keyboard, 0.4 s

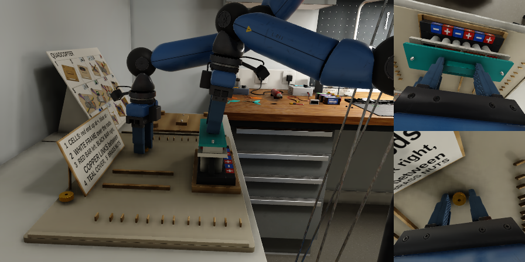R -137 285 799, 0 100 0, 29 0 96, 38. L 43 185 684, -14 99 1, -3 0 -100, 59. Base. Camera 312, 1 29 96, 100 -3 0

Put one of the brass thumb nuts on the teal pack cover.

R> x38 L> f1 z15
